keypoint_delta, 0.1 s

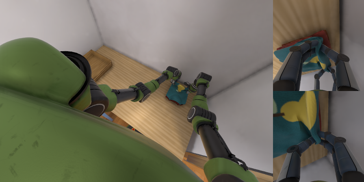R 509 804 429, 20 90 39, 48 -44 76, 0, tips 0 -12 144, 12 6 146, -12 2 146. L 389 804 505, 21 98 -5, 82 -15 55, 2, tips 0 11 144, 12 -8 146, -12 -8 146. Base. Camera 896, 0 89 45, 100 0 0

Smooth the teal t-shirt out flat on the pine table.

R490482485504496507504495506t500520489i500482490m500483491 L493479483496500503503500509t500480490i500517492m500516492 B500500500
